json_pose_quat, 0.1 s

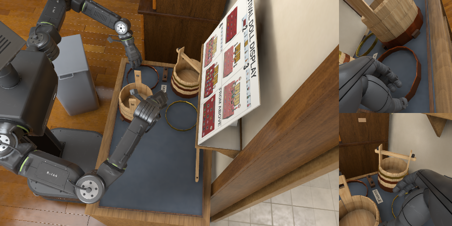R 515 75 263, -38 40 -84, 76 65 -4, 56, tips 13 5 105, 17 74 105, 4 74 105, -11 74 102, -23 76 91. L 380 390 52, 0 0 -100, -58 81 0, 19, tips 13 -24 104, 18 -54 105, 3 -55 105, -10 -55 102, -23 -57 92. Base. Camera 571 -463 1183, 2 46 -89, 99 8 6
{"right": {"position": [0.515, 0.075, 0.263], "rotation": [0.266, -0.408, -0.867, -0.104], "gripper": 0.056, "thumb": [0.013, 0.005, 0.105], "index": [0.017, 0.074, 0.105], "middle": [0.004, 0.074, 0.105], "ring": [-0.011, 0.074, 0.102], "little": [-0.023, 0.076, 0.091]}, "left": {"position": [0.380, 0.390, 0.052], "rotation": [0.001, 0.307, -0.952, 0.000], "gripper": 0.019, "thumb": [0.013, -0.024, 0.104], "index": [0.018, -0.054, 0.105], "middle": [0.003, -0.055, 0.105], "ring": [-0.010, -0.055, 0.102], "little": [-0.023, -0.057, 0.092]}, "base": [0.000, 0.000, 0.000]}

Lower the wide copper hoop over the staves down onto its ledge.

{"right": {"position": [0.516, 0.075, 0.263], "gripper": 0.057, "index": [0.017, 0.073, 0.105], "middle": [0.003, 0.074, 0.105], "little": [-0.023, 0.076, 0.092]}, "left": {"position": [0.379, 0.392, 0.030], "rotation": [0.001, 0.311, -0.950, 0.000], "thumb": [0.013, -0.023, 0.104], "index": [0.018, -0.054, 0.106], "middle": [0.004, -0.055, 0.105]}}
